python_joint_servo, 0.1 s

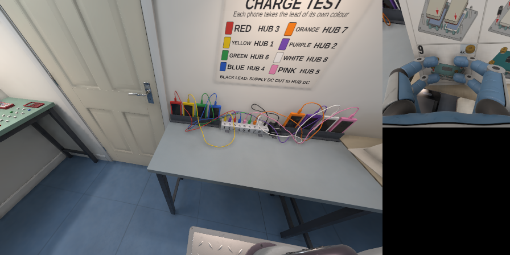R joints 73 73 51 -113 -70 150, 696 -676 896, 85 18 -50, 21 -98 1, 26, tips 19 -21 131, 18 21 130, -18 21 130, -18 -21 131. Torso joints 438. Base. Head 9 42. Camera 282 202 1415, 73 11 -67, 15 -99 0
arm.servo_j([1.281, 1.281, 0.886, -1.979, -1.222, 2.625])
arm.gripper.move(0.026)
arm.move_thumb(0.019, -0.021, 0.131)
arm.move_index(0.018, 0.021, 0.130)
arm.move_middle(-0.018, 0.021, 0.130)
arm.move_ring(-0.018, -0.021, 0.131)
torso.move(0.438)
base.move(0.000, 0.000, 0.000)
head.move(0.151, 0.740)

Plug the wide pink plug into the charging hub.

arm.servo_j([1.273, 1.279, 0.891, -1.971, -1.208, 2.627])
arm.move_index(0.018, 0.021, 0.131)
arm.move_middle(-0.018, 0.021, 0.131)
head.move(0.150, 0.740)
